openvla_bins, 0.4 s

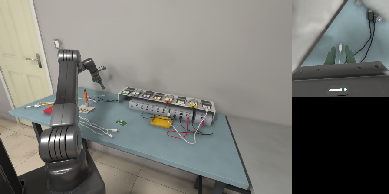R -371 -85 1207, 31 80 51, 39 38 -84, 26. Base. Camera 505, 5 -92 -40

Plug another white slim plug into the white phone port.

122 143 138 126 129 130 60 128 128 128
